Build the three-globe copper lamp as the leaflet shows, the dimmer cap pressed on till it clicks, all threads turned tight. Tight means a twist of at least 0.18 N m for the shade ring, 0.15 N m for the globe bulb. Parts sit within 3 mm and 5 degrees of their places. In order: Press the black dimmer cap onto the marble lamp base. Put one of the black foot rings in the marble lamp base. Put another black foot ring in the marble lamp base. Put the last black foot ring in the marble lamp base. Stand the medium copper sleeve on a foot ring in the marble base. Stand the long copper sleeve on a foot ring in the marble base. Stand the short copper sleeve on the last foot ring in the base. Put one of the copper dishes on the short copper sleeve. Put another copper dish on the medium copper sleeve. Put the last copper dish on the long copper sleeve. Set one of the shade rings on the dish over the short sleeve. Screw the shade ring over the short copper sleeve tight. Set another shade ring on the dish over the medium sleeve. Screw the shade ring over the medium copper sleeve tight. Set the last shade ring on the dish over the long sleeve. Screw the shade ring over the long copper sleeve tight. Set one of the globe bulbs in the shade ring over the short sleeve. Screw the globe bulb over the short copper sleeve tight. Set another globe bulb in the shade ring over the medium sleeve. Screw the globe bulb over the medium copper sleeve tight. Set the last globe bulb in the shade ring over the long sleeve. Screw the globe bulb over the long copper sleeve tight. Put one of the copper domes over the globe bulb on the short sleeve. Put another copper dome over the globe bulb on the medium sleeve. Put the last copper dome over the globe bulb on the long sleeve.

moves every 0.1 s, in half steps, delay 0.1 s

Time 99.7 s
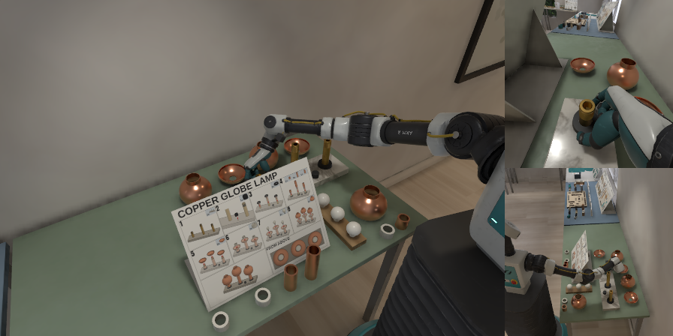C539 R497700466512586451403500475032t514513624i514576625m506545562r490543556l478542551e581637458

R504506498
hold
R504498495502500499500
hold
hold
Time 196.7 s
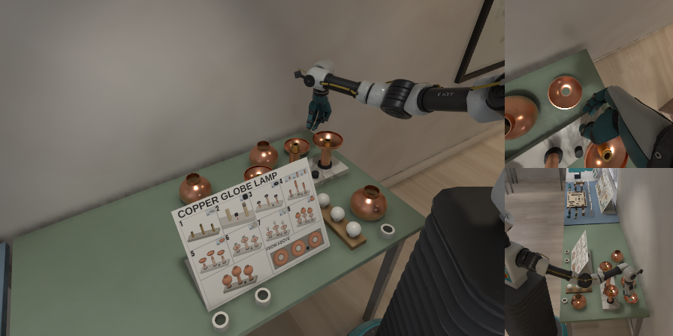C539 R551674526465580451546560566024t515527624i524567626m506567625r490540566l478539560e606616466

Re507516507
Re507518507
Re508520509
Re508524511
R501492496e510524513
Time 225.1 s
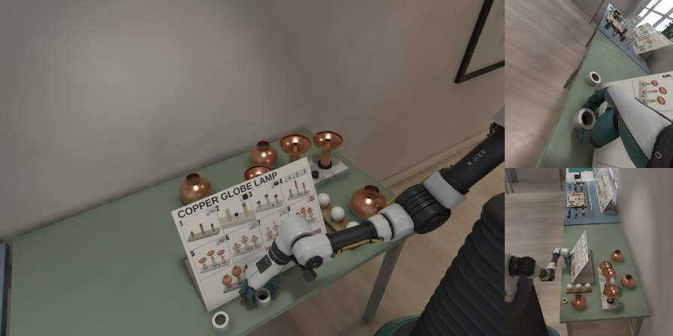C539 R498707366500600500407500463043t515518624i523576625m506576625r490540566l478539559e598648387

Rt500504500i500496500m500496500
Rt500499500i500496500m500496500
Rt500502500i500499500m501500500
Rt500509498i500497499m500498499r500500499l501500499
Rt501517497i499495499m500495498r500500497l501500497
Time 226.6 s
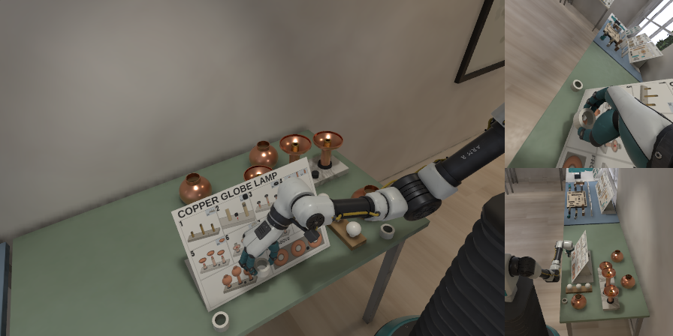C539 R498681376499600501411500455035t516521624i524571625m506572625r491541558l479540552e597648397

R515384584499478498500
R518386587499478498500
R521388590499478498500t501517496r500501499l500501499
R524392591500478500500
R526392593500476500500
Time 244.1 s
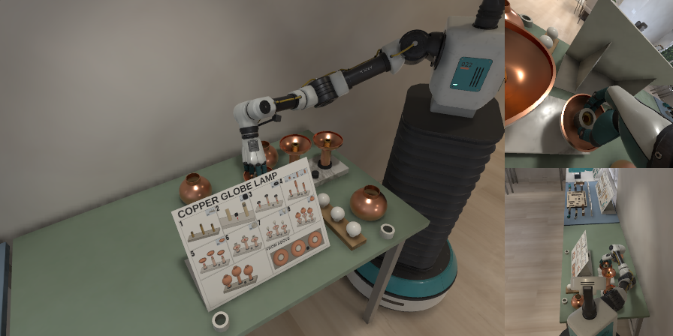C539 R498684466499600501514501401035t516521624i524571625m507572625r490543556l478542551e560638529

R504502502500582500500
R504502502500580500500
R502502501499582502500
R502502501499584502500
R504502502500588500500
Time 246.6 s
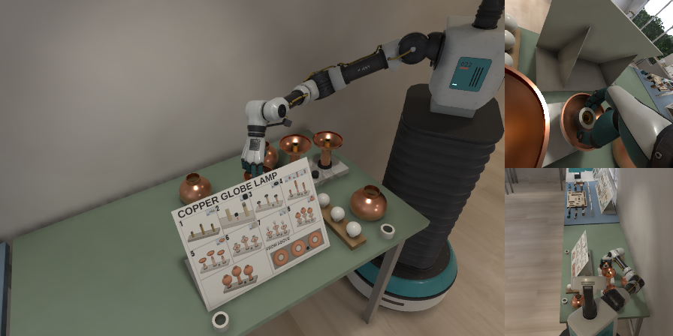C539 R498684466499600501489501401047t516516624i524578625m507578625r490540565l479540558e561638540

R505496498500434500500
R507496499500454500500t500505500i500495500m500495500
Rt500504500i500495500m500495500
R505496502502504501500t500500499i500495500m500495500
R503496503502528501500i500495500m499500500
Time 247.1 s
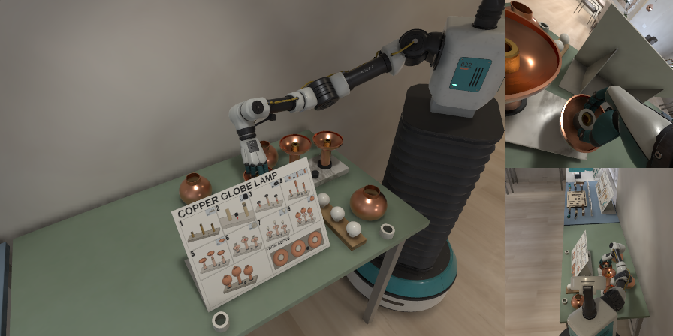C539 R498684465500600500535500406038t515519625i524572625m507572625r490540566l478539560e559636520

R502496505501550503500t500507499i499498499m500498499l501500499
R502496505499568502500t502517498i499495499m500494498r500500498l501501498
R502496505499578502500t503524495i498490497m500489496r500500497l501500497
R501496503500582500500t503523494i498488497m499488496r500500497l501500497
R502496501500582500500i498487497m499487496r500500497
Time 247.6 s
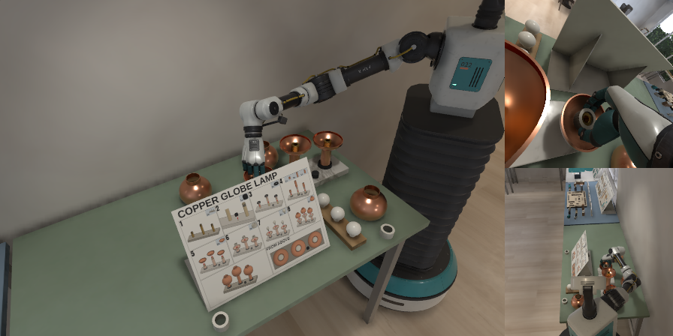C539 R498684466499600501494501400035t515521624i524571626m507572625r490540564l479539558e561638538

R502496501497580501500r500500497l500500497
R504496502497580501500t501521495r500500497
R504496502499586502500r500500497l500500498
R502496501500590500500r500501497l500501498
R502496501500600500500
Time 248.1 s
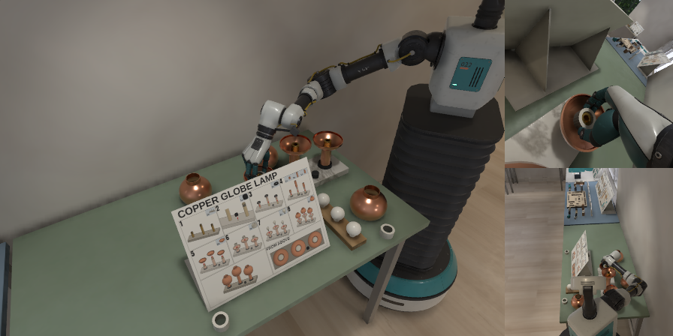C539 R498684466500600500432500427034t515522624i524571625m506571625r491540560l479539554e565641547

R502496501499610502500
R504496502501600503500r499501499l500501499
R504496502502576501500t501520495i498489497m500490496
R504496502502540501500t500509499i499495499m500495499
R504496502502514501500t500499500i500501500m500501500r501499501l500499501
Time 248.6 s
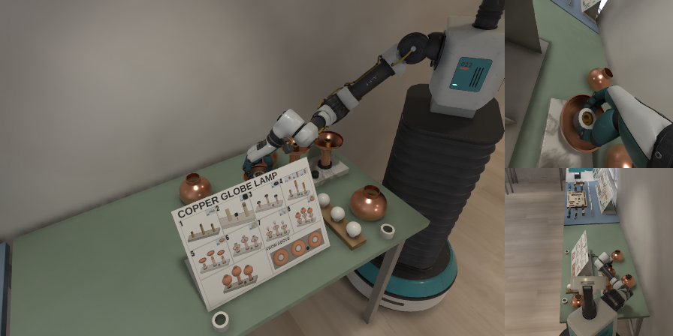C539 R498684466500600499400500499035t515521624i524571625m506571625r490541557l478541552e574658527

R503496503502488501500t501497500i500503500m500502500
R502496501500466500500t500496500i500504500m500504500
R501496503500436500500t500495500i500506500m500506500r500500502l500500502
R502496501500406500500t500497500i500504500l500500503
R502494501500392500500t500499500m501502500r499501504
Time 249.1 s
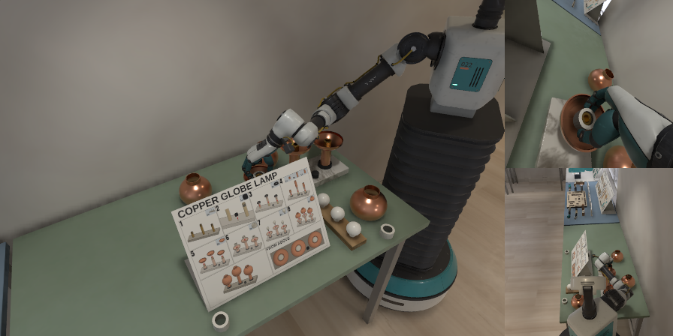C539 R498684466500600500401500484044t515517624i524576626m506576626r491540559l478540553e572656531

R504492500498398499500i499500500r499500504
R505492498498406499500l500500502
R503494497498414499500r500500502
R501496498498418499500r500500502
R500496500498420499500r500500502l501500502
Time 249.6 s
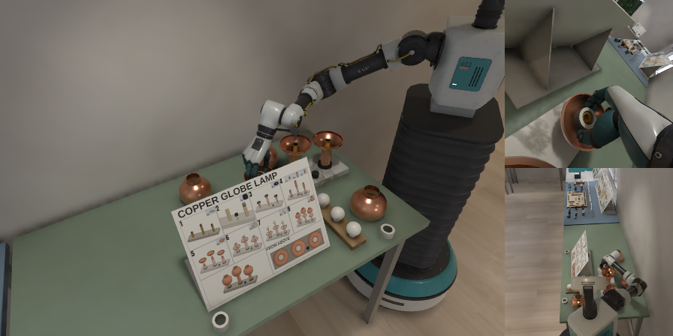C539 R498684466500600501445501417047t515516624i524578626m507578626r490541564l478540557e564639547

R502494501498420499500
R503494499500418500500r500500501
R503494497500418500500t500505500i500495500m500494500l500499501
R505496498500426500500
R507496499498442499500t500505500i500495500m500494500
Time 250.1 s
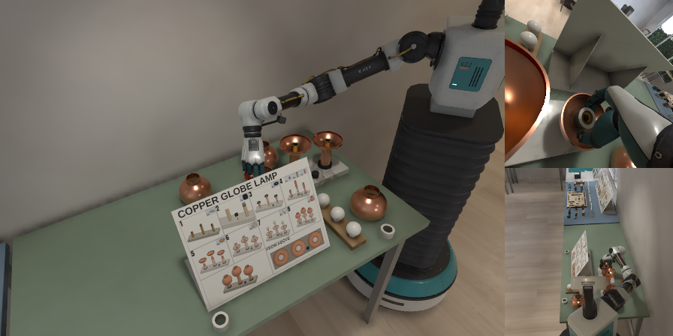C539 R497684466500600501509501400045t515517624i523577626m507577626r490541566l479539559e560638532

R506496501500466500500t499500500i500494500m500494500
R505496502501490503500m500494500
R503496503501516503500i500499500m500498500
R502496505502538501500t500512498i500497499m500497498r500500499l501500499
R501496507500560500500t502521496i499493498m499492497r500500497l501500497
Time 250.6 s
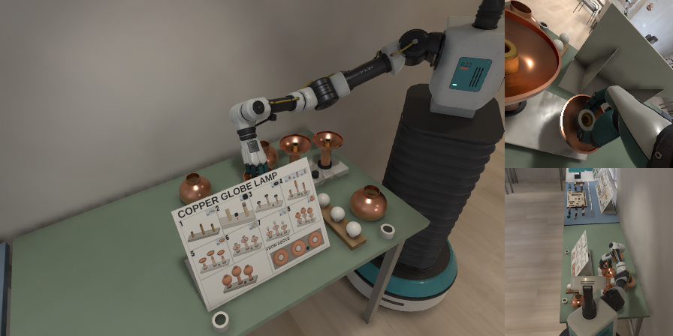C539 R498684465499600500532500405038t515517625i524570626m507570626r490540566l478539560e559637522

R500496504500574500500t503525494i499489497m499488495
R503496503499582502500m499487495r500500497l501500497
R504496502499582502500t502521495i498487497r500500497l501501497
R504496502499580502500
R504496502497580501500r500500497l500500498
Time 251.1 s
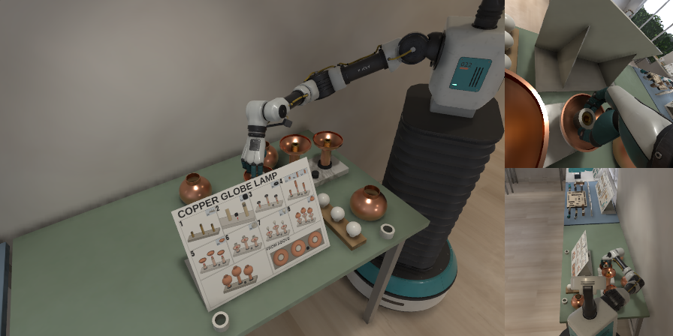C539 R498684466500600501474501404035t516521624i524571625m506571626r490540562l479539555e562638543

R504496502499584502500l500500498
R504496502500588500500r500501497
R502496501500594500500
R502496501499606502500r500501498l500501499
R504496502501608503500
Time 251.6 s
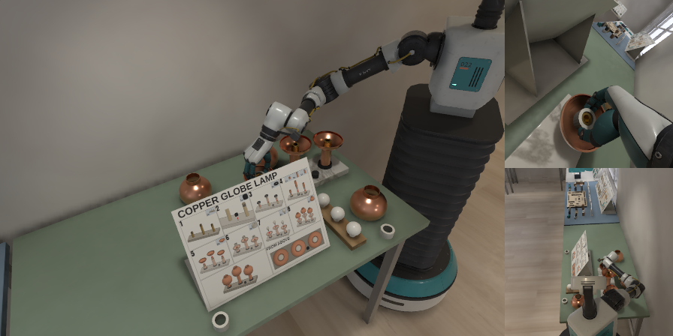C539 R498684466500600500417500445035t516521624i523571625m506571625r490541558l479540553e567647544

R504496502502590501500
R504496502502562501500m500488496r499501499l500501499
R504494502502532501500
hold
hold
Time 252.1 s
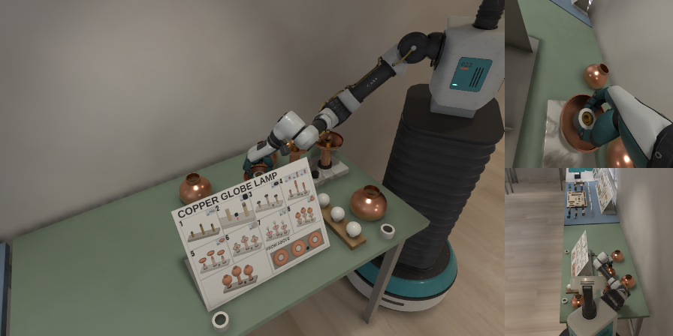C539 R498684466500600500400500506035t516521624i523571625m506571625r490542556l478541551e574658524

R504496502502498501500t501520495i499489497m500489496r500501499
R504496502500492500500t500509498i500495499m500495498
R504494502500478500500t500499500i500501500m500501500r500499500
R504494502500458500500t500497500i500502500m500502500r500499500
R502494501500426500500t500495500i499504500m500504500
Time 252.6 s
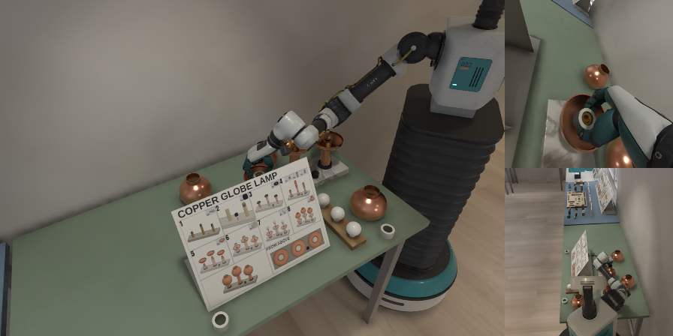C539 R498684466500600500400500501037t516520624i524572625m506572626r490542556l478541551e574658525

R502496501500400500500t499495500i500505500m500506500r500500503l500499501
R504494502500394500500t499498500m500506500r500499503l501498505
R504494500498402499500m500503500r500499507l500499504
R503494497496410498500l500499503
R501494498498416499500m500499500r500500503l500500502
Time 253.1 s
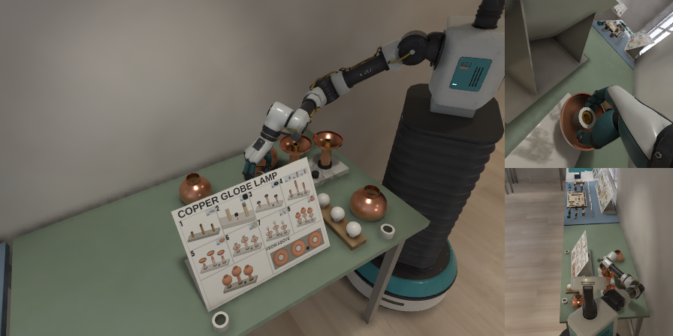C539 R498684466500600502426501433048t515515624i523578626m506579626r490541560l478540555e566644545

R500494500498420499500r500500502
R500494500498420499500r500500502l501500502
R502496501498418499500r500500502
R503496499499418502500r500500502l500500502
R505496498499420502500t500505500i500495500m500494500l500500502
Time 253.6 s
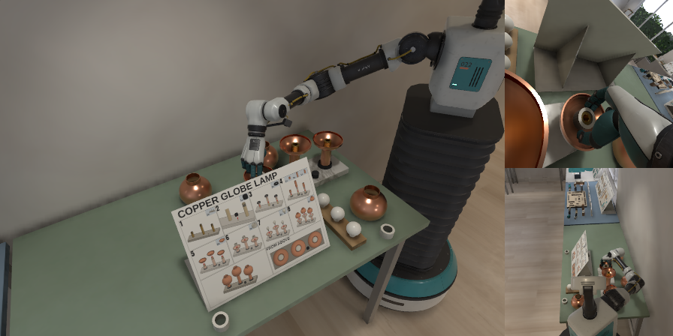C539 R498684466500600501486501401047t515516624i524578626m506578626r490540565l479539557e561638540

R505494498500432500500
R507496499500450500500t500505500i500495500m500494500
Rt500504500i500494500m500494500
R505496502500498500500t499499500m500500499
R503496503502524501500i500494500
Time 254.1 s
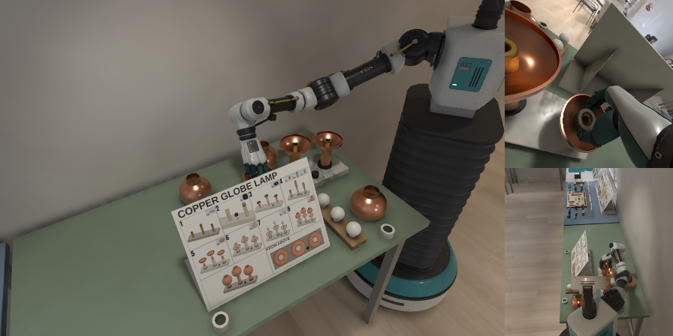C539 R498684465500600500535500406038t516519625i524572626m506571626r490540566l478539559e559636520

R502496505502544501500t500508498i500497499m500495498r500500499
R502496505502564501500t502518497i499493498m500490498r500500497l501500498
R502496505500576500500t503525494i498489497m500487497
R503496503499582502500i498488497m500487496r500500497l501500497
R504496502499582502500t502522495r500500497
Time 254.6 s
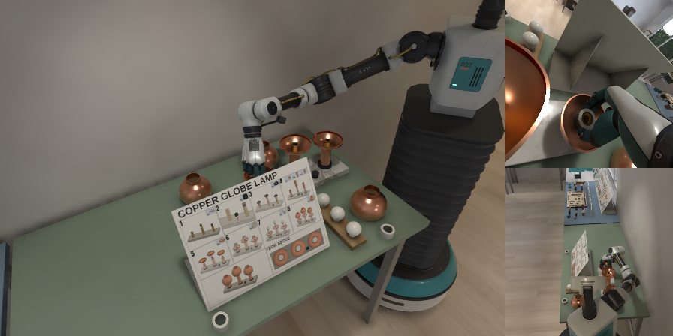C539 R498684466500600501497501400035t515521624i524571626m506572625r490540564l479539558e561638536

R504496502497580501500m500486496r500500497l500500498
R504496502497582501500r500500497l500500498
R504496502499584502500
R502496501500590500500t503521495r500501497l500501498
R502496501500598500500
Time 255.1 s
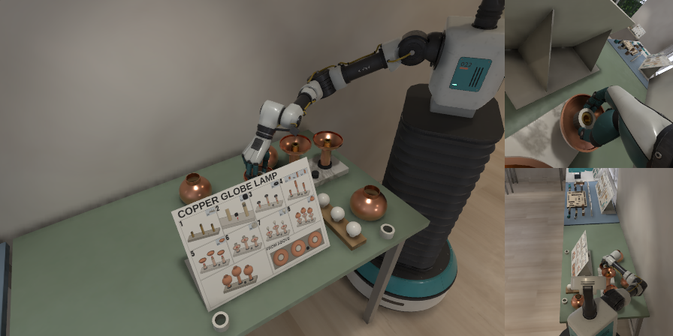C539 R498684466500600500434500425035t515521624i524571626m506572626r490540560l479539554e564641547

R502496501500612500500r500501498l500501498
R504496502501604503500
R504496500501582503500t501522494r500501498l500501498
R504496500502548501500t501511498i499494499m500493498r500500499l500500499
R504496502t501500500i501500500m500499500r500500501l500500501
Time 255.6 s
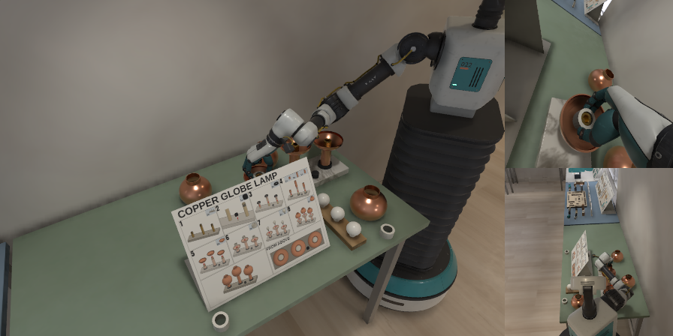C539 R498684466500600500400500496035t516521624i524571626m506571626r490541557l478541552e573657527

R504496502500494500500t501498500i500502500m500502500
R504496502500472500500t500496500i500504500m500504500r500500501
R502496501500444500500t499494500i499507500m500507500r500500502l500500502
R502494501500412500500t499496500r500499504
R502494501500396500500t499499500i499503500m500502500r500499504l501498503
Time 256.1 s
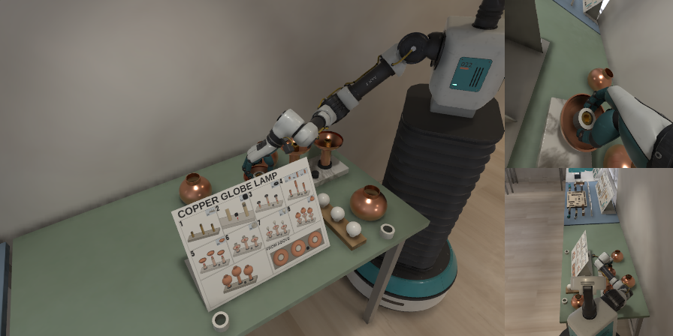C539 R498684466500600500401500486044t517517624i524576626m506576626r490541558l478541553e573656530

R504494502499396502500t499501500r500500504l501498503
R503494499497406501500i500499500m500499499r499501503l500500503
R503494499498412499500r500500502l500500503
R501494498498416499500r500500502
R500494500498420499500
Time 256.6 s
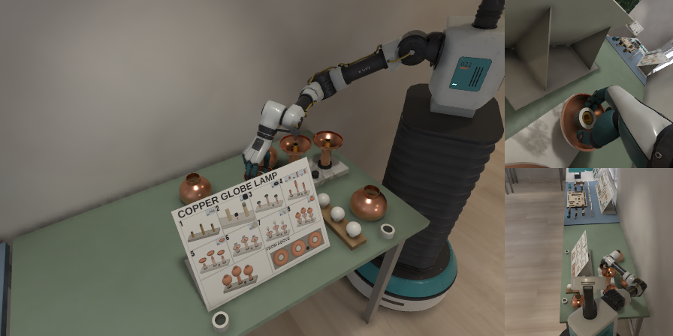C539 R498685466499600501443501418047t515516624i524578626m506578625r490541564l478540558e564640547

R502494501498420499500r500500501l500500501
R503494499500420500500
R503496499500418500500t500504500i500495500m500497500
R505494498500426500500t500505500i500494500m500495500
R507494499500438500500t500505500i500494500
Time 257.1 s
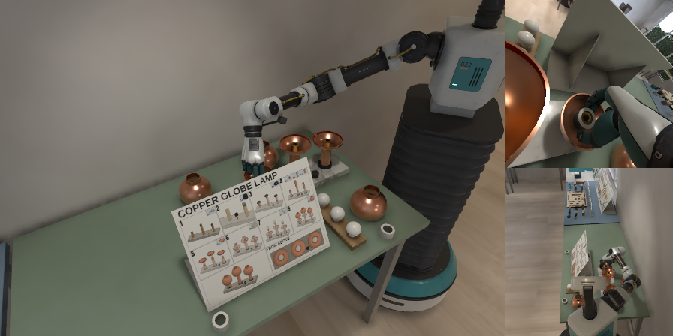C539 R497684466499600501507501400045t515516625i524577626m506577625r490541566l478539559e560638533

R506496501500464500500t500504500i500493500m500495500
Rt499499500i500498500m500495501
R503496503502512501500i500499499m500495500
R503496503501534503500t500505499i499495499m500499499
R502496505501556503500t501515497i499491498m500497498r500500498l501500498
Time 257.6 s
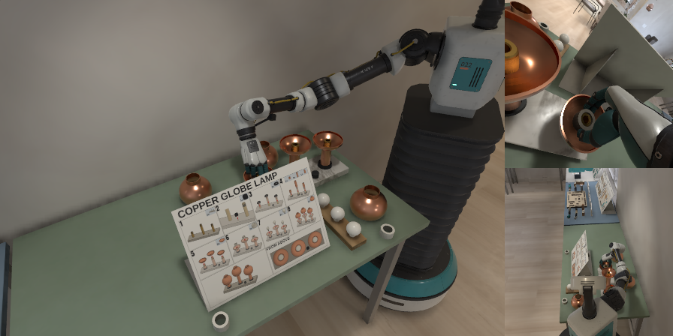C539 R498684465500600500532500405039t515517625i524572626m506571626r490541566l478539559e559636521

R502496505500570500500t502523495i499487498m500492497r500500497
R503496503498580499500t503524494i498485496m499489496l501500497
R504496502500582500500r500500497
R504496502499582502500r500500497l501500498
R504496502499580502500r500500497l500500498
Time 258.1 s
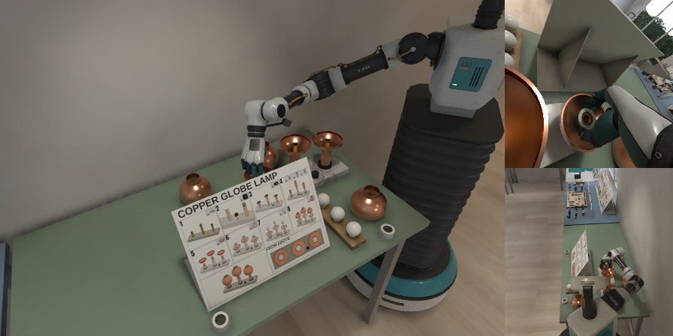C539 R498684466500600501476501403035t514521624i524571626m506571625r490541562l479539556e562638542

R504496502499582502500t504522494r500500497l500500498
R504496502499588502500
R504496502499594502500r500501497l500501498
R502496501499604502500
R502496501500610500500
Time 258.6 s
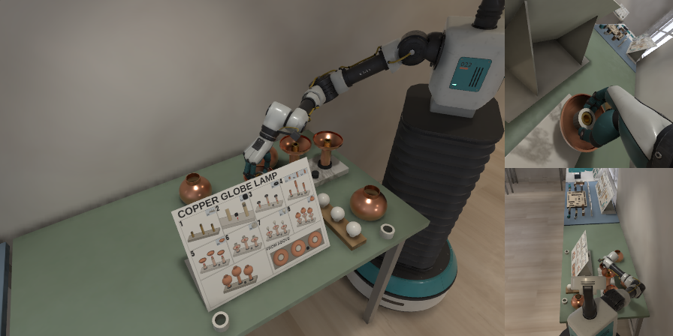C539 R498684466500600500418500442035t515521624i524571626m506571625r490541558l479540553e567646544

R504496500502594501500i498484496r499501499l500501499
R504496500502568501500t502517497i499488498m500493498
R504496502501534503500t501506499i500496499m500497499r500500499
R504496502499508502500t500499500i500501500m500501500r501499500l500499501
R504494502500482500500t501497500i500503500m500503500
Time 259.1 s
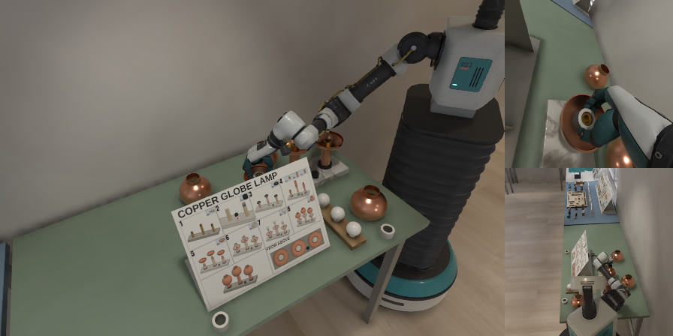C539 R498684466500600500400500504036t515520624i524571626m506571625r490542556l478541552e574658524

R502494501500460500500t500495500i499505500m500505500
R502494501502426501500t500495500i499506500m500506500r500499502l500500502
R502496501500400500500t500498500i500504499m500504500r499499506l500500503
R504494502500394500500r499500505
R504494502498402499500t500501500i500499500r500500503
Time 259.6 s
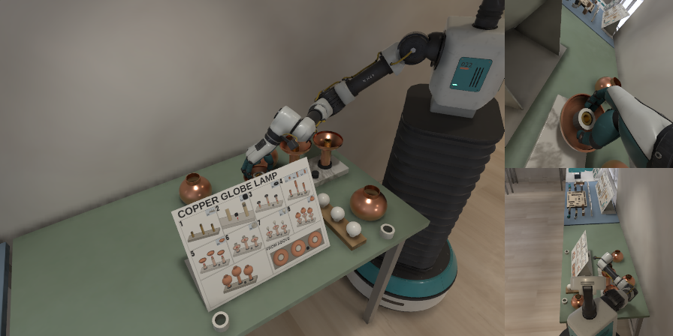C539 R498685466500600501408500461048t515515624i524578626m506578625r491540559l478540554e569651538

R503494497498410499500r500500502l500500502
R501494498498416499500m501500500r500500502
R501494498498420499500r500500502
R502494501498420499500r500500502l501500502
R502494501498420499500r500500502
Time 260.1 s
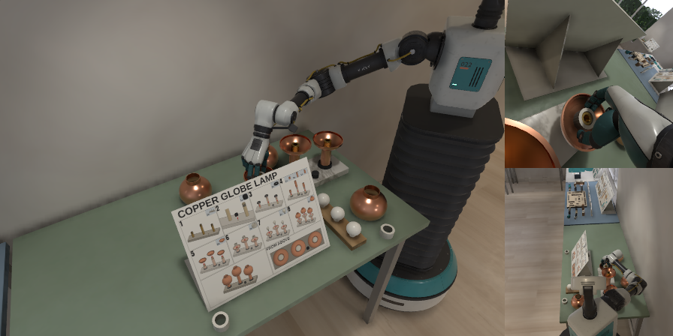C539 R498684466500600501461501408047t515516624i524577626m506578625r490540564l478540557e562638546

R503496499500418500500
R505496498500420500500t500505500i500495500m500495500l500499501
R506496496500432500500
R507496499500450500500i500494500m500495500
R506496501500474500500t499499500i500494500m500495500
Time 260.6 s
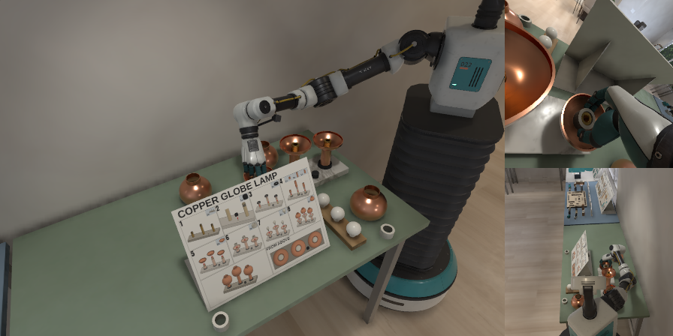C539 R498684466500600500524500403040t516519624i524574626m507574625r490540566l478539559e560638525

Ri500494500m500495500
Ri500499500m500495500
Rt500509499i500497499m500498499
Rt501518497i499493498m499495498r500500497l501500498
Rt501525494i499488497m499491496
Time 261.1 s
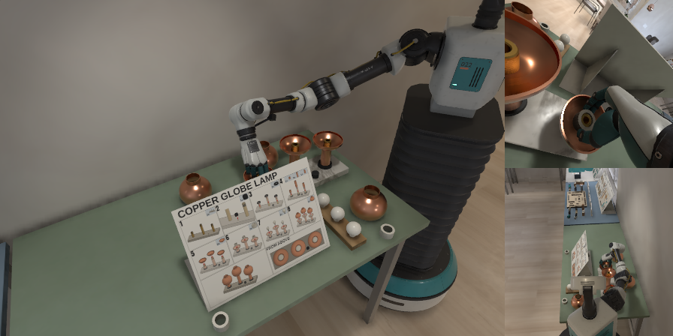C539 R498684465500600500535500406037t516518624i524570626m507571625r490540566l478539559e559636519

Rr500500497l501501497
Rt501523494i498486496m500489496r500500497
R504496502499506502500r500500497l500500498
R501496503499522502500r500500497l500500498
R501496503499544502500
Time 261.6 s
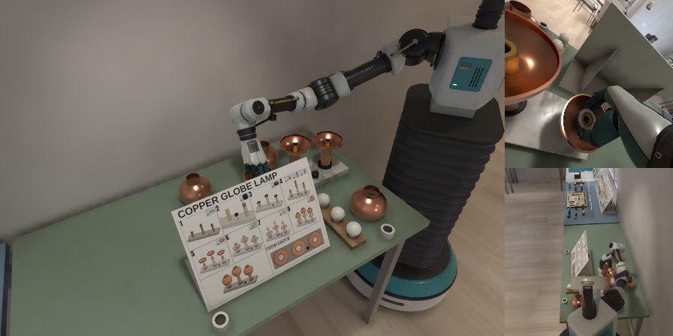C539 R498684465500600500532500405035t516520624i524569625m507570625r490540561l479540555e559636520

R500496504500564500500i498487497r500501497l500501498
R500496504500576500500
R501496503500580500500l500501498
R503496503499582502500i498486496r499501498l500501498
R503496503499580502500
